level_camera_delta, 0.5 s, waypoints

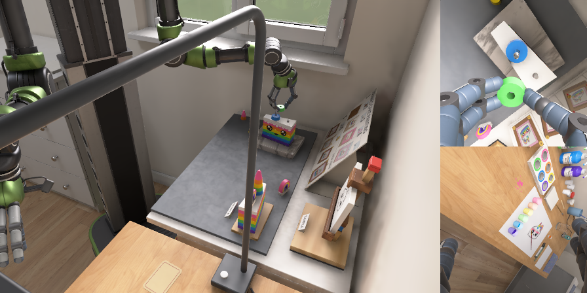R -402 539 391, 20 76 -62, 42 -64 -64, 126, tips 0 -75 146, 12 74 147, -12 74 147. L 242 620 1117, -2 100 -1, 96 2 27, 19, tips 0 17 143, 12 -20 146, -12 -18 146. Base. Camera 835, 0 59 81, 100 0 0

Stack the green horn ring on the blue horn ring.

R500500500500500500500i500500500m500500500 L490504538501492500485t500481492i500518493m500518493 B500500500
